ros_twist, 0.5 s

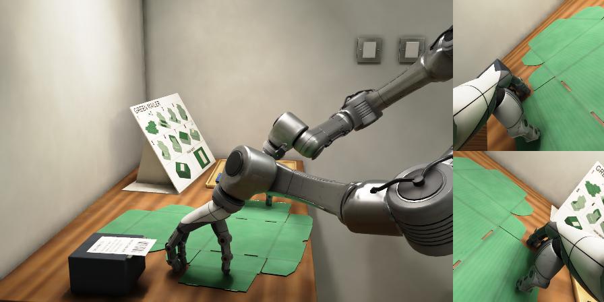R 638 -212 17, -4 1 -100, 99 -16 -4, 82, tips 11 3 134, 25 99 135, 6 103 135, -11 100 131. L 704 194 18, -5 1 -100, -99 17 5, 81, tips 11 -3 134, 25 -99 135, 6 -103 135, -11 -100 131. Base. Camera 538 1118 463, 12 -97 -22, -99 -13 -1

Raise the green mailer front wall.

right_twist: {linear: {x: 0.006, y: 0.002, z: 0.006}, angular: {x: -0.01, y: 0.00, z: 0.23}}
right_gripper: {position: 0.080}
right_thumb: {thumb_x: 0.000, thumb_y: 0.000, thumb_z: 0.000}
right_index: {index_x: 0.000, index_y: 0.000, index_z: 0.002}
right_middle: {middle_x: 0.001, middle_y: -0.005, middle_z: 0.002}
right_ring: {ring_x: 0.000, ring_y: 0.000, ring_z: 0.000}
left_twist: {linear: {x: -0.091, y: 0.012, z: 0.007}, angular: {x: 0.00, y: -0.01, z: 0.23}}
left_gripper: {position: 0.080}
left_thumb: {thumb_x: 0.000, thumb_y: 0.000, thumb_z: 0.000}
left_index: {index_x: 0.000, index_y: 0.000, index_z: 0.000}
left_middle: {middle_x: 0.000, middle_y: 0.001, middle_z: 0.002}
left_ring: {ring_x: 0.000, ring_y: 0.000, ring_z: 0.000}
cmd_vel: {linear: {x: 0.000, y: 0.000}, angular: {z: 0.000}}
